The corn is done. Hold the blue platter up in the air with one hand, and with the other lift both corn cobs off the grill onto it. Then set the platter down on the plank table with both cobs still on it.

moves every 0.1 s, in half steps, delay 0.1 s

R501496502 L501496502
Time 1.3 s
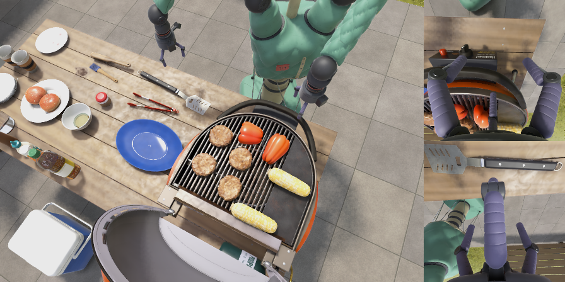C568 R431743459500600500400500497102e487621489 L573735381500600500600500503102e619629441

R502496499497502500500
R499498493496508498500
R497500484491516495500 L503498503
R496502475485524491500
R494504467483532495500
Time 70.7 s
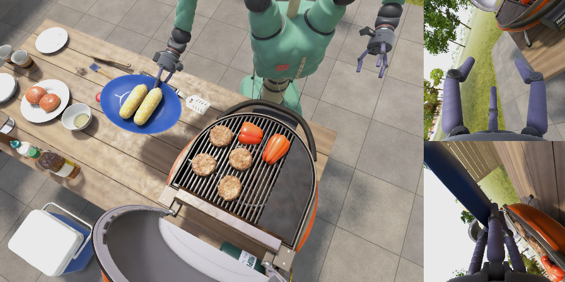C568 R419726400450534420517594529013e484632482 L631708402464523409423548542080e648621504

R449594459491524508500
R472614461491518508500
R489626460492516506500
R501636463493512508500
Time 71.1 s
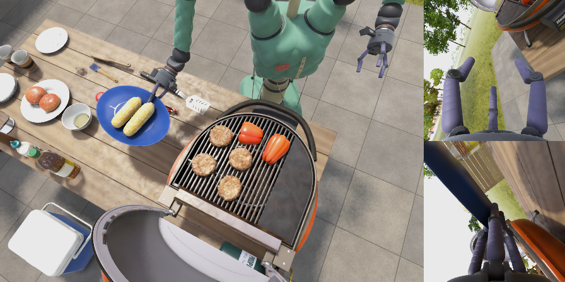C568 R412744393440533427520594526013e474647471 L631708402464523409423548542080e648621504

R511638463493510508500
R512630467495508507500
R513618472495506504500
R510592477497504503500
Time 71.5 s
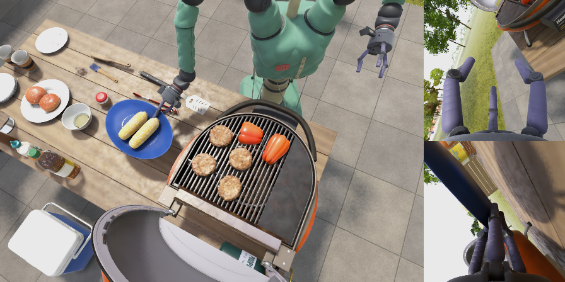C568 R413767388436534431523594526013e468665460 L631708402464523409423548542080e648621504

R507570484498502501500
R504552489500502500500
R502540493502500499500
R502534496505500496500
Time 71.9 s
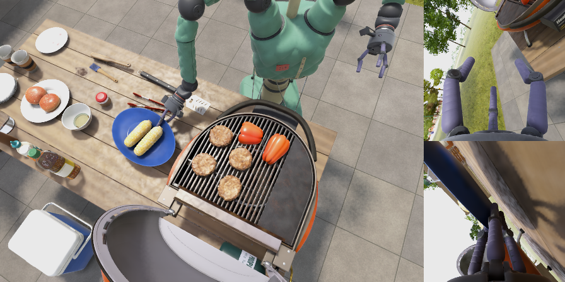C568 R414778386437539433527592529013e466673456 L631708402464523409423548542080e648621504

R502530499505498496500
R500526497505498496500
R499520498503498497500
R501512502500500500500
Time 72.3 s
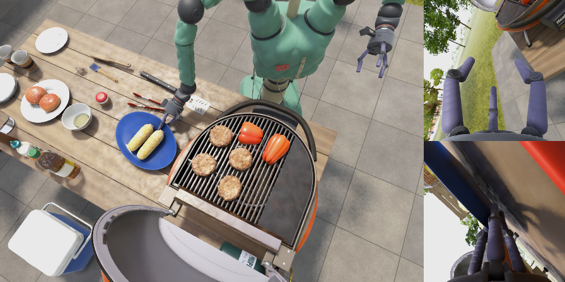C568 R414785385441548435533588535013e465675455 L631708402464523409423548542080e648621504

R501500502497500503500
hold
hold
hold
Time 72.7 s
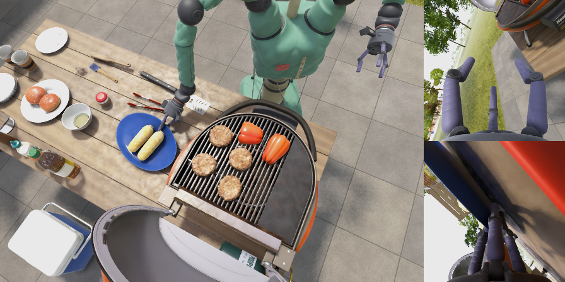C568 R414786385440547435532588535013e465676455 L631708402464523409423548542080e648621504

hold
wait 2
R507494502
hold
hold
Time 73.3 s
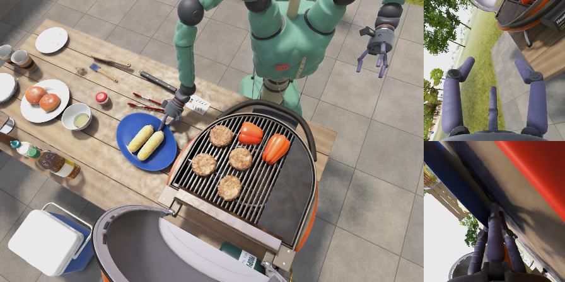C568 R414786385440547435532588535013e465676455 L631708402464523409423548542080e648621504

hold
hold
R504492502498500501539
hold
hold
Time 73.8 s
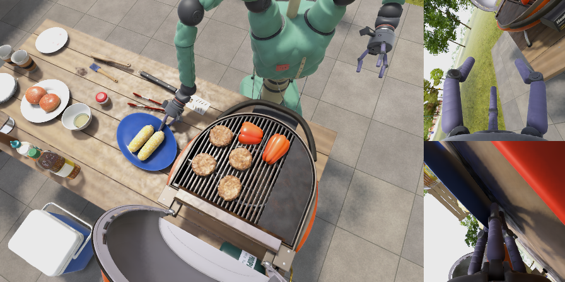C568 R414786385440547435532588535013e465676454 L631708402464523409423548542080e648621504

hold
hold
hold
hold
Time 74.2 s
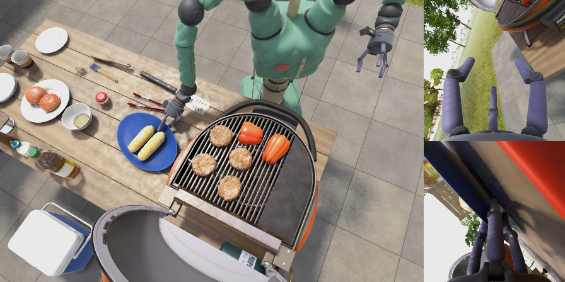C568 R414785384440546435532589534047e465676454 L631708402464523409423548542080e648621504

hold
R503494503
R505494506503500497500
R510494512508500494500
R517494517514500489500
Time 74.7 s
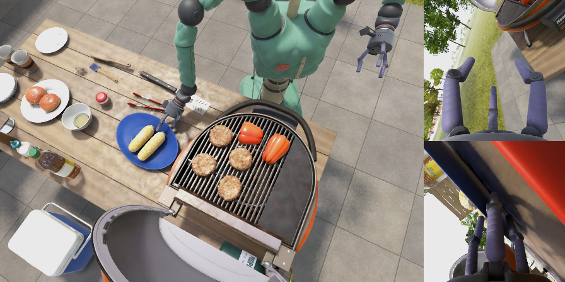C568 R414786385440547435532588534053e465675455 L631708402464523409423548542080e648621504

R522494524520500484500
R526494526522500480500
R527492530522500480500
R533492535519500485500
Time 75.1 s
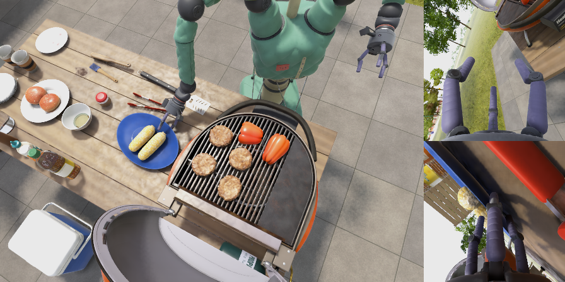C568 R417786388445559440540581543053e466669456 L631708402464523409423548542080e648621504

R537492542516500487500
R539484543511500491500
R538474541508500494500
R529464533
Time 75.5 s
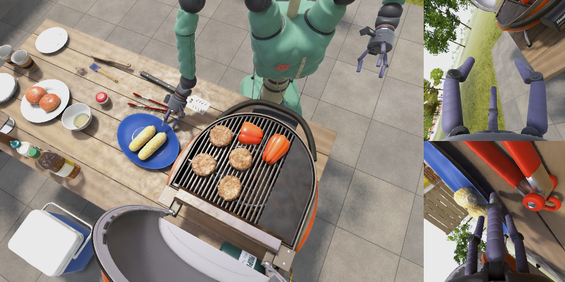C568 R423785394450567445545574549052e468663459 L631708402464523409423548542080e648621504

R523460525
R517468517
hold
hold
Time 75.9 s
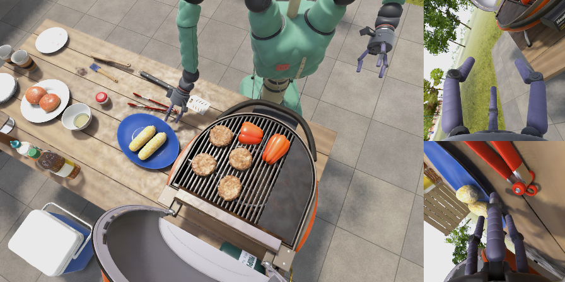C568 R426779398450568446546573550052e471657462 L631708402464523409423548542080e648621504

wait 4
R498496501
hold
hold
hold
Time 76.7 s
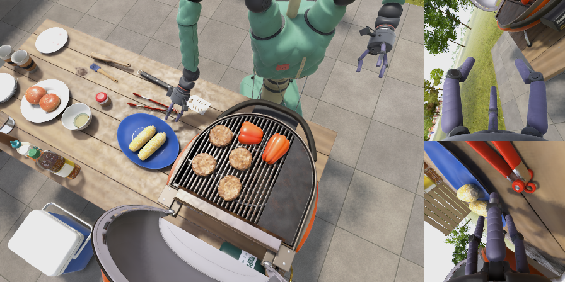C568 R426779398450568446546573550052e471657462 L631708402464523409423548542080e648621504

R505480506500500500540
R510460510500500500540
R518428519500500500540
R524404527500500500540
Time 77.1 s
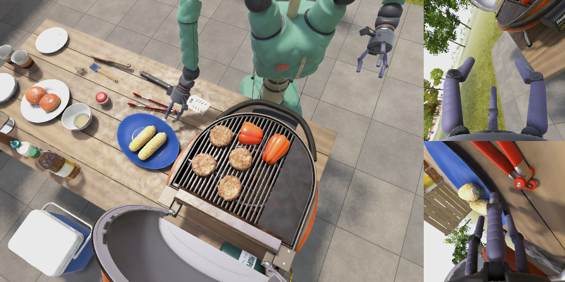C568 R427775399450568446546573550052e473653464 L631708402464523409423548542080e648621504

R528386531500500500540
R531382532500500500540
R527398527500500500530
R522420521
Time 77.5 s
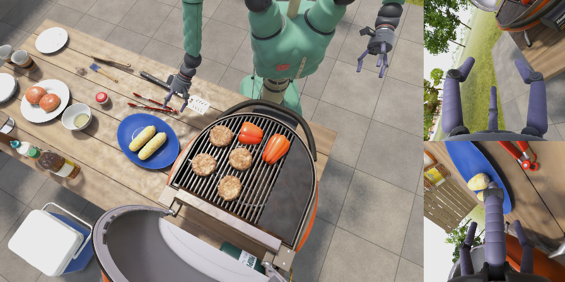C568 R431757403450568446546573550092e481639473 L631708402464523409423548542080e648621504

R514450514
hold
hold
hold
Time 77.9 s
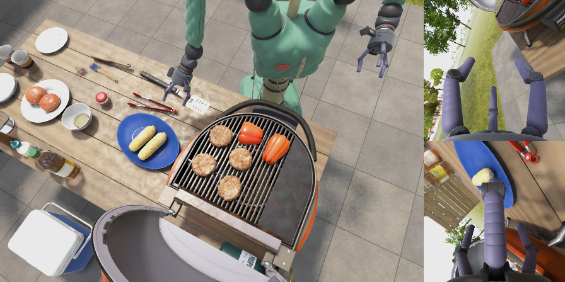C568 R433751405450568446546573550102e484634476 L631708402464523409423548542080e648621504

hold
hold
hold
hold
